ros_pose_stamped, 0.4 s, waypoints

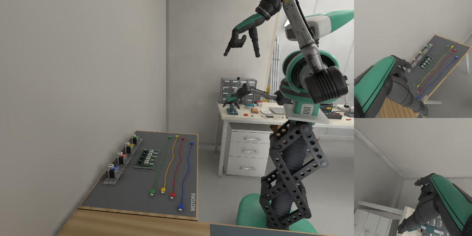R 409 -265 128, -1 -57 -82, 100 1 -1, 72, tips 15 -12 123, 16 105 124, 6 43 74, -10 40 66, -21 39 59. L 294 444 542, 0 0 -100, -100 0 0, 72, tips 15 12 123, 16 -106 124, 6 -44 74, -10 -40 66, -22 -39 60. Base. Camera 191 1262 562, 38 -86 -34, -91 -41 2
right_pose: {position: {x: 0.4092, y: -0.2646, z: 0.1281}, orientation: {x: 0.671, y: 0.678, z: -0.216, w: 0.208}}
right_gripper: {position: 0.0717}
right_thumb: {thumb_x: 0.0151, thumb_y: -0.0123, thumb_z: 0.1230}
right_index: {index_x: 0.0155, index_y: 0.1055, index_z: 0.1238}
right_middle: {middle_x: 0.0059, middle_y: 0.0433, middle_z: 0.0740}
right_ring: {ring_x: -0.0101, ring_y: 0.0398, ring_z: 0.0665}
right_little: {little_x: -0.0211, little_y: 0.0388, little_z: 0.0593}
left_pose: {position: {x: 0.2941, y: 0.4436, z: 0.5417}, orientation: {x: 0.707, y: -0.707, z: 0.001, w: 0.001}}
left_gripper: {position: 0.0721}
left_thumb: {thumb_x: 0.0151, thumb_y: 0.0123, thumb_z: 0.1230}
left_index: {index_x: 0.0156, index_y: -0.1055, index_z: 0.1238}
left_middle: {middle_x: 0.0062, middle_y: -0.0440, middle_z: 0.0740}
left_ring: {ring_x: -0.0102, ring_y: -0.0400, ring_z: 0.0665}
left_little: {little_x: -0.0216, little_y: -0.0389, little_z: 0.0600}
base: {forward: 0.0000, left: 0.0000, turn_left: 0.000}

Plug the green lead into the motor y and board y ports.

right_pose: {position: {x: 0.4095, y: -0.2645, z: 0.1284}, orientation: {x: 0.671, y: 0.678, z: -0.216, w: 0.208}}
right_gripper: {position: 0.0715}
right_thumb: {thumb_x: 0.0149, thumb_y: -0.0120, thumb_z: 0.1231}
right_index: {index_x: 0.0157, index_y: 0.1056, index_z: 0.1242}
right_middle: {middle_x: 0.0059, middle_y: 0.0433, middle_z: 0.0739}
right_ring: {ring_x: -0.0101, ring_y: 0.0399, ring_z: 0.0662}
right_little: {little_x: -0.0208, little_y: 0.0388, little_z: 0.0593}
left_pose: {position: {x: 0.2938, y: 0.4433, z: 0.5419}, orientation: {x: 0.707, y: -0.707, z: 0.001, w: 0.001}}
left_gripper: {position: 0.0715}
left_thumb: {thumb_x: 0.0150, thumb_y: 0.0120, thumb_z: 0.1231}
left_index: {index_x: 0.0157, index_y: -0.1057, index_z: 0.1242}
left_middle: {middle_x: 0.0061, middle_y: -0.0440, middle_z: 0.0738}
left_ring: {ring_x: -0.0102, ring_y: -0.0401, ring_z: 0.0662}
left_little: {little_x: -0.0216, little_y: -0.0391, little_z: 0.0602}
base: {forward: 0.0093, left: 0.0104, turn_left: 0.012}
